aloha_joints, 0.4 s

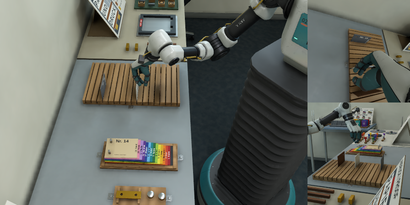R joints 13 27 105 6 -104 72, 441 -412 969, 2 24 -97, 34 -92 -22, 9, tips 15 35 124, 24 59 126, 6 59 125, -10 40 66, -21 39 59. Torso joints 438. Base. Camera 964 350 1853, -41 -54 -74, -80 61 0
[0.230, 0.464, 1.827, 0.101, -1.817, 1.249, 0.10, 0.015, 0.035, 0.124, 0.024, 0.059, 0.126, 0.006, 0.059, 0.125, -0.010, 0.040, 0.066, -0.021, 0.039, 0.059, 0.438, 0.000, 0.000, 0.000]

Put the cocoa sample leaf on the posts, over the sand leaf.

[-0.263, 0.837, 2.058, 0.231, -1.320, 1.274, 0.09, 0.016, 0.035, 0.124, 0.024, 0.060, 0.126, 0.006, 0.059, 0.126, -0.010, 0.040, 0.066, -0.022, 0.039, 0.059, 0.438, 0.000, 0.000, 0.000]
